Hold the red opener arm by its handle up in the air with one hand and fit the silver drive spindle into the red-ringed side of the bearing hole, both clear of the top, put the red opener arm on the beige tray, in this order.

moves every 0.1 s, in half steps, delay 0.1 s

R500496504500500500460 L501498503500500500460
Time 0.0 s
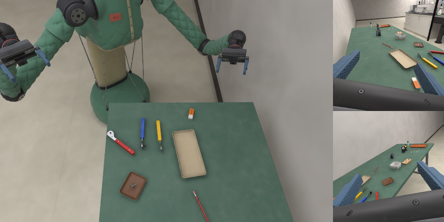C555 R400657390567508427426498432110e315766455 L592695439473512404408526529110e594776581

R502498501502502501460 L496500500502498501460
R503502497504504500460 L488500497504496501460
R504510491510508497460 L469504486507492505460
R507518481517514496460 L447512472512486507460
R512526470523520496464 L429516463518482509476
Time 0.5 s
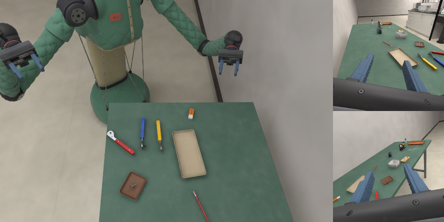C555 R401660387563512423422504437039e314764454 L585697435479517404405521524037e592776577

R513530467527522496500 L418520457520478510500e465510426
R515532467527522496500 L416522456522476511500e456512416
R514532469527524496500 L414520457521476513500e454506411
R514532469529524497500 L411520458521476513500e451502407
R514530469529524497500 L413522459523476512500e446498408
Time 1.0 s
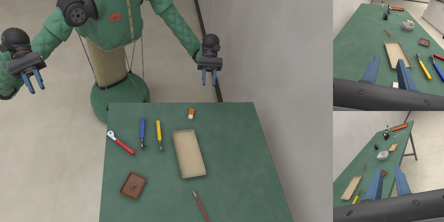C555 R405670377546532417411522459024e310753448 L562704422497535406400507506033e581779555

R516530470529524497500 L416520458523476512500e445492407
R516532470529524497500 L414520457522476511500e441490405
R514532469527524496500 L411522458522476511500e448482410
R516532472530522495500 L409520459523476513500e480452421
R517530473530522495500 L410518460523478513500e515422431
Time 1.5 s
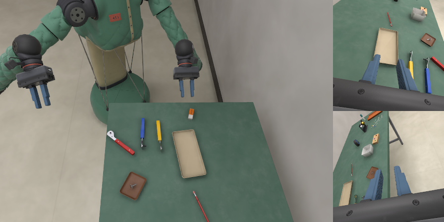C555 R409680367529553421406533488024e306735441 L538710409512554417401497483033e570773531

R517530473529524497500 L412520461523476512500e522406429
R517530474527522496500 L418520463522478511500e511406429
R514528475526522495500e506440474 L416518462521480513500e500406429
R512528475526520495500e521466470 L417520465521480513500e491406430
R514526475526520495500e546502460 L417518465520480510500e481406428
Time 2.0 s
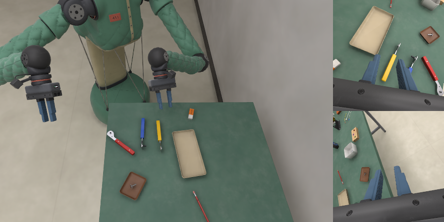C555 R413689358515572433408535518024e307717433 L514717398522571433408492461033e573746512

R518528477527520496500e551508458 L419518465520480510500e472408429
R519530475527522496500e543492461 L413518463521478513500e461402426
R517528474527524496500e539486466 L410516462523478513500e450400426
R518528477528522494500e542490465 L409516464523478513500e439402431
R520526478528522494500e543492468 L409516464521476513500e430404433
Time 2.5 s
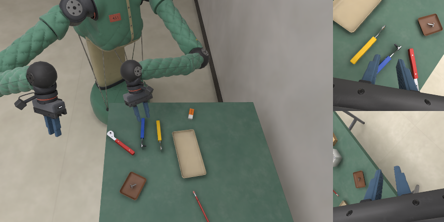C555 R418699351506588452417530546024e318714424 L490723386526585455420493441033e562719493

R518526477526522495500e542494470 L408518461521476513500e418406437
R514522480520518497500e536496474 L411520464520478514500e414412446
R511514489516512498500e527498481 L420524468520480514500e415422455
R508504497510508497500e518500488 L435530474519482512500e415458464
R504498501 L459540484513484510500e432504475
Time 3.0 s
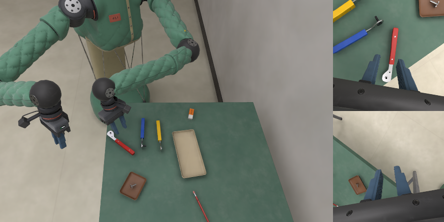C555 R421705345502595469426522563024e325712419 L468731376523595478435498424033e542697479

L479544494510488508500e452530485
L494532498
L499520502503498503500
hold
L499498504
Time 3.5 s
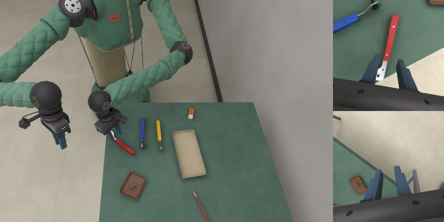C555 R422705345502595469426522563024e325712419 L465739374520597485440500420033e537701478

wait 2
R501496503
L501496503
R500494504 L500494504
R502492505 L502492505
L502494505
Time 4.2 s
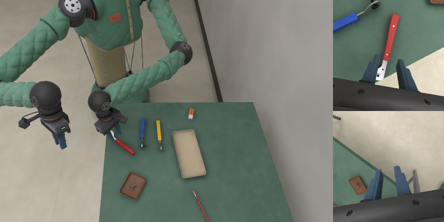C555 R421705346502595469426522563024e325712418 L465739374520597484440500420033e537701478

hold
hold
hold
L501506503
L504516501
L506532500
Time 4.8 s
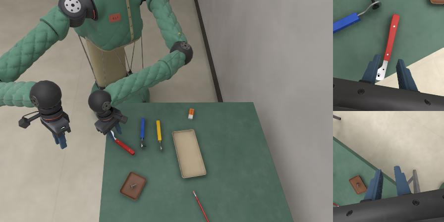C555 R422705346502595469426522563024e325712418 L466740374521597484440500420033e538702478

L507544499500502500500
L506542500
L504534501
L502518501
L501508503
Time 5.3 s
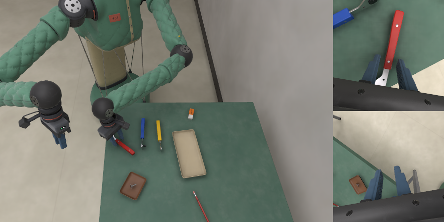C555 R422705346502595469426522563024e325712418 L467751374521597485439500421033e538707479

hold
L501498503
L499498502500500500466
hold
hold
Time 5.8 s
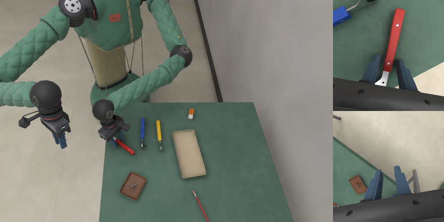C555 R422705346502595469426522563024e325712418 L467752373521597485439500421019e538708479

hold
hold
hold
R508500501502502501500e511502494 L501488503
R519506497e517500490 L501478503
R539516488504504500500e532496480 L503458503
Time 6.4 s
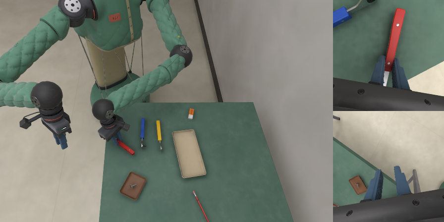C555 R424706345502595470426522564024e326711417 L467750373521597485439500421015e538706479

R558528480509508499500e549490470 L503442503497500503500
R573536473510510497500e559488465 L507438503492502510500
R581540470510510497500e573502462 L516446504488504514500
R583542471512510498500e586520463 L521458502483506521500
R583544471512510498500e585510465 L523468501479506526500
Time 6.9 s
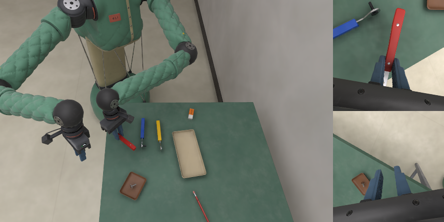C555 R443717337501598479433516572024e343710409 L470737373510596475438487423015e547704482

R585544470510510497500e586506468 L525470501476506527500
R583540471510512497500 L526470504476506527500
R580542472512512496500 L526470504478508528500
R581542470510510496500 L525470503478508528500
R582542468510510497500 L525470503476506527500
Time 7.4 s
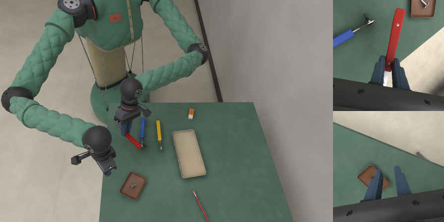C555 R466730328501600491441508580024e366713402 L477729374483588456441455433015e563715492

R580542472510510497500 L526468504475506529500
R570542476510510497500 L528468505475508529500
R552540482509508499500 L526468504476508527500
R529534492507508499500 L525466503478506528500
R512530498505506498500 L525466503478506528500
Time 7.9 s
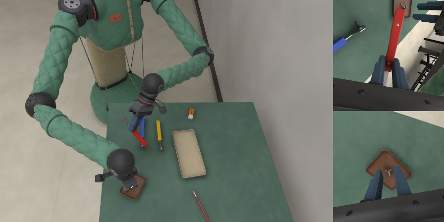C555 R482742322502600501448501586024e385716400 L485721374459569440452428450015e573729504

R502520501503504499500 L528466505476506527500
R503508503 L527466507476506527500
L529464507475508529500
L527466507478508528500
L528468505479506526500
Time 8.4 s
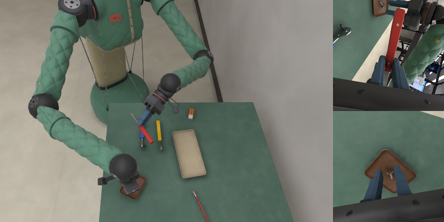C555 R483745321503600502450500587024e386718400 L493713375440541431471409470015e577744514

L524472505480504522500
L516480504487502516500
L509486504493502508500
L503490503497502503500
hold
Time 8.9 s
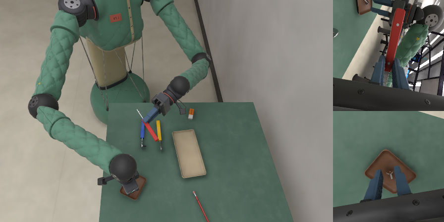C555 R483745321503600502450500587024e386718400 L497708375434526429482404481015e576751518

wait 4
L499496504
R499496504
L499496504
hold
hold
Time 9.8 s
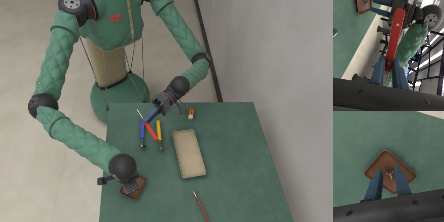C555 R482745321503600502450500587024e386718400 L496708375434526429482404481015e576751518

R500500504
R502506505
R502512505
R500516504
R501514503
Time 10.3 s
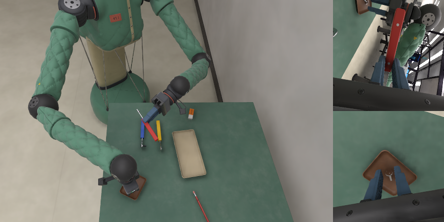C555 R483749322503600502450500587024e386719400 L496708375434526429482404481015e576751518

R501510503
R501504503
R499500504
hold
R501496503
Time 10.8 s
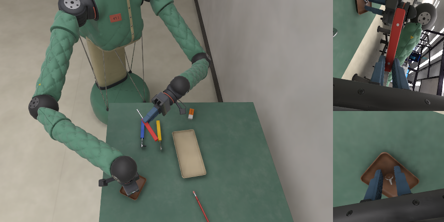C555 R483751322503600502450500587024e385720400 L496708375434526429482404481015e576751518

R501496503500502500490
hold
hold
hold
hold
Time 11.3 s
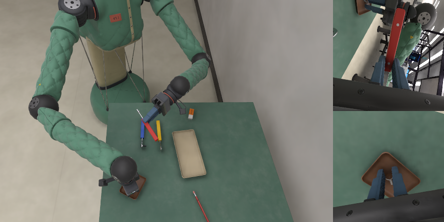C555 R483751322503600502451500587016e386720400 L496708375434526429482404481015e576751518

hold
R501492503
R501486503
R500476504
R500468506499500497500
R500456511496500494500
R501446520494500489500 L499496504
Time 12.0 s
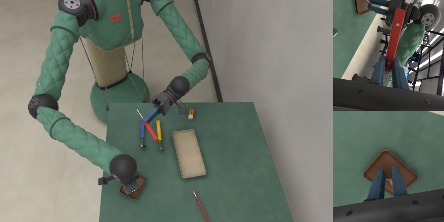C555 R483746322504600501451501587016e384718400 L496708375434526429482404481015e576751518

R503438531491500484500
R505438541487500478500
R505438547485500473500
R506436550484500470500
R507434552484500470500
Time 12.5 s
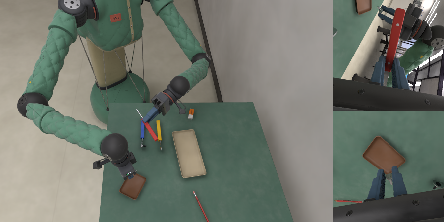C555 R484730332523597490453521586016e369719402 L496708375434526429482404481015e576751518

R506432554482500469500
R506432554482500469500
R504432553485498468500 L501496503
R504432553485498468500
R504432553482500469500
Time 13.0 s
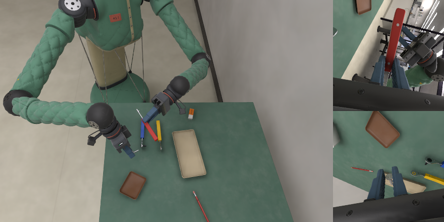C555 R485712346550583475462547580016e353721407 L496708375434526429482404481015e576751518

R506432554482500469500
R505434552484500470500
R504442545486500475500
R501452535488500480500
R503472525493498486500
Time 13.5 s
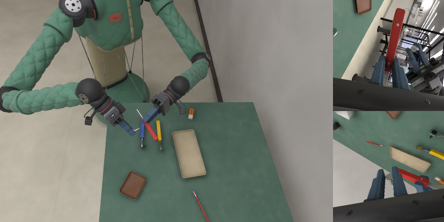C555 R486696359569563464478566572016e343722411 L496708375434526429482404481015e576751518

R501482513497498492500
R500492506499500497500
R500496504
hold
hold
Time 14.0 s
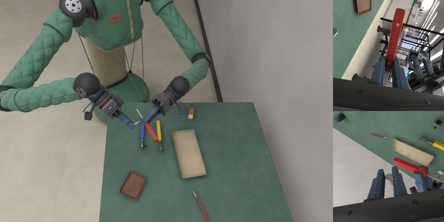C555 R486693361572558462481569570016e342723412 L496708375434526429482404481015e576751518

R498502510
R494510519
R490526537
R486538552 L499496504
R485546559
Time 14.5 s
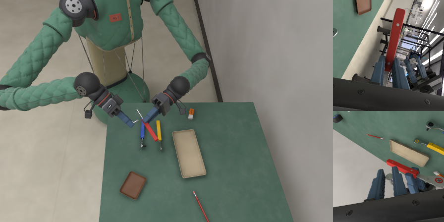C555 R484700368572558462481569570016e336724415 L496708375434526429482404481015e576751518

R484550561
R484550561
R486546557500502500500e461500523 L501496503
R491532544e474502516
R499516530
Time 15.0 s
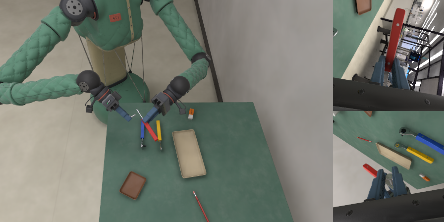C555 R480712381572558461482569570016e326724421 L496708375434526429482404481015e576751518

R506506517
R508498507
R507494505
hold
R502496505
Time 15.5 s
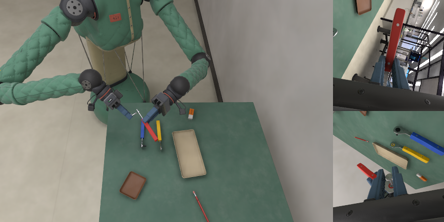C555 R481713384572558461482569570016e326725421 L496708375434526429482404481015e576751518

hold
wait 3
R501494503
R503494503
R505494504
R507494503
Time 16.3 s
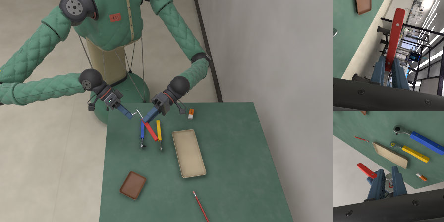C555 R482713384572558462481569570016e327726421 L496708375434526429482404481015e576751518

R506494502501500498500
R505496504
R502496505
R504496506
R504494506
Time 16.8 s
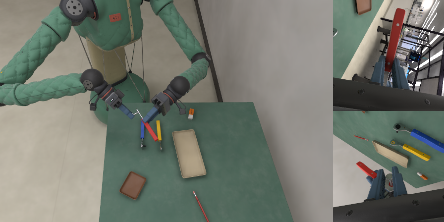C555 R483713384572558462482569570016e328727420 L496708375434526429482404481015e576751518

R506494507
hold
R505496504
R505496504
hold
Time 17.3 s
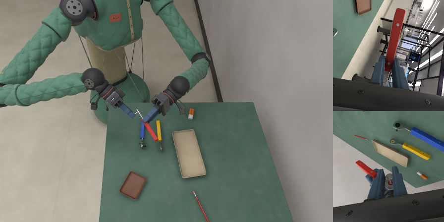C555 R484712385572558462482569570016e330727420 L496708375434526429482404481015e576751518

hold
R500496504
hold
hold
R503496503
R504496506
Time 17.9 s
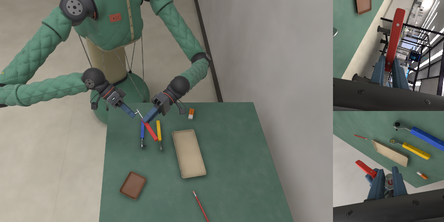C555 R485712385572558462482569570016e330727420 L496708375434526429482404481015e576751518

R506494507
R508494507
R508494507
R508494507
R506494507
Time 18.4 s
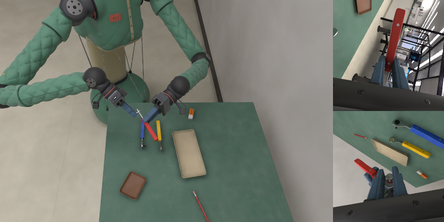C555 R486712386572558462482569570016e332728419 L496708375434526429482404481015e576751518

R504494506
hold
R503496503500500500510
hold
hold
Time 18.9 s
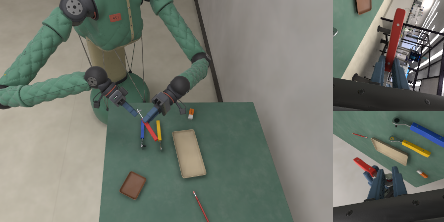C555 R487712387572558462482569570016e333729419 L496708375434526430482404481015e576751518

hold
R500496504
R494490509
R490482515499500502516
R488476519499502504500
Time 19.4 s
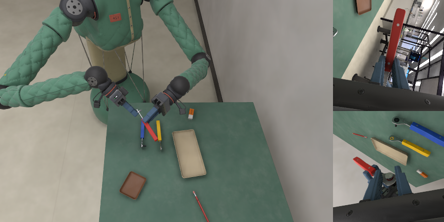C555 R486711387572558462482569570036e332728419 L496708375434526429482404481015e576751518

R490476520497506507500
R498484516493514517500
R506488513491520522500
R510490513492518520500
R507490509490510520500 L501496503
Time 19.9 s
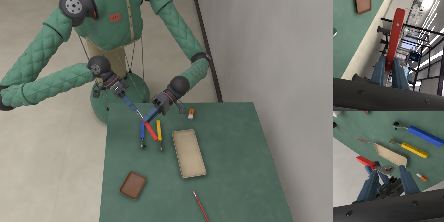C555 R485707391559564451481570569042e342726413 L496708375434526429482404481015e575751518

R501492507472480532500e521478485
R500494506456450545500e494466493 L499496504
R499496504449436553500
R501496503445432556500
R503496503444430555500
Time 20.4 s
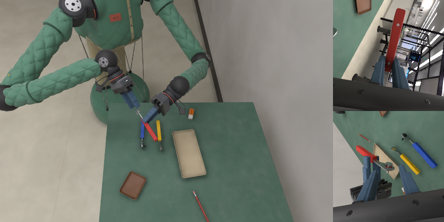C555 R486706392552567447436572528042e342717411 L496708375434526429482404481015e576751518

R501496503443428557500e487464499 L501496503
R499496502445430556500
R500496504452438550500
R501500503468462530500 L500496504
R504502500490488509500
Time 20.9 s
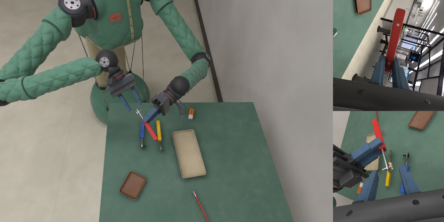C555 R486706392552567447417527452042e339710410 L496708375434526429482404481015e576751518

R509506495
R511508494
R508506497
R505502498
R502500501
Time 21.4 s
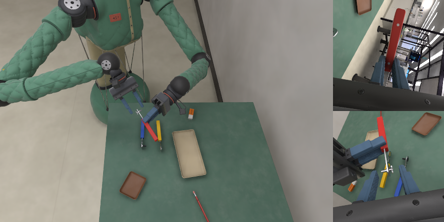C555 R488709390553567447417526450042e341711410 L496708375434526429482404481015e576751518

R501498503
hold
R501496503500500500465
hold
hold
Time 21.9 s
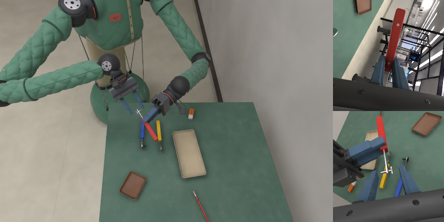C555 R488709389553567447417526450023e341711410 L496708375434526429482404481015e576751518

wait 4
R501498503
hold
hold
hold
R503498503500498500528
hold
hold
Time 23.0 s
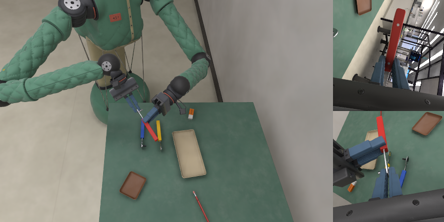C555 R488709389553567448418526449015e341711410 L496708375434526429482404481015e576751518

R501496503
hold
hold
R499494504
R494490509
R487480516
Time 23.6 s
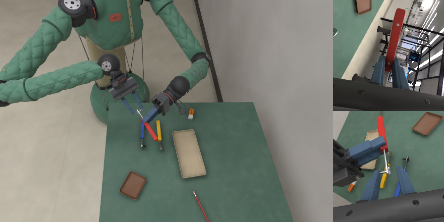C555 R488708390553567448418526449033e340711410 L496708375434526429482404481015e576751518

R479468526
R466464525498500499500 L501496503
R453466516499498497500 L506498502501502496500
R436472504500496496500e420470539 L515504500503504488500
R422478490499496493500 L525512497506506479500
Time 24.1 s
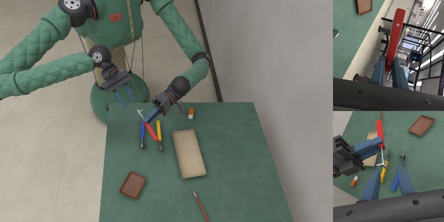C555 R476701394555565448419527448033e328705416 L498709375434530431478405480015e577749517

R413480485497494490500 L536516495509508471500
R412482482497494490500 L543520494511508468500
R415482481499494491500 L547520495512510466500
R419484483499494491500 L550520494511510466500
R432486486499494491500 L551520492511510466500
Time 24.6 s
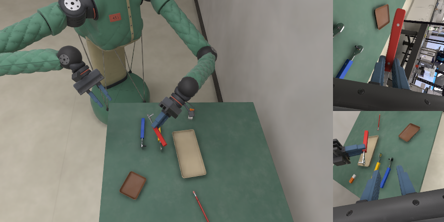C555 R453697388563559450424533444033e298690439 L509715373441555440449418474015e583734515

R454488492 L550520494512510464500
R477492497499498497500 L550520494512508466500
L551520492511508466500
L548520493513510467500
L550516494512510464500
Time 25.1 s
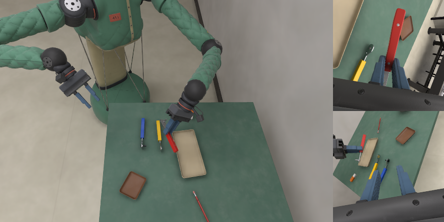C555 R446696386566557451426535442033e291685447 L523722370458578453424442472015e584718510

R499496504 L550516494512510464500
L552516495512510464500
L552516495511510466500
L552516495512510466500
L548518493510508465500
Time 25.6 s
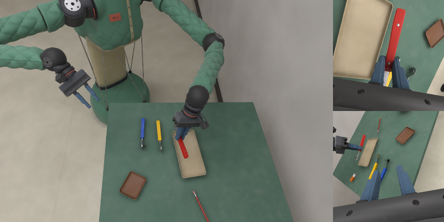C555 R446696386566557451427535442033e290685447 L537728367483593466407473476015e582704505

L543524494509508467500
L536534495509508471500
L520542497506506479500
L509540499504504484500
L506528500504502491500
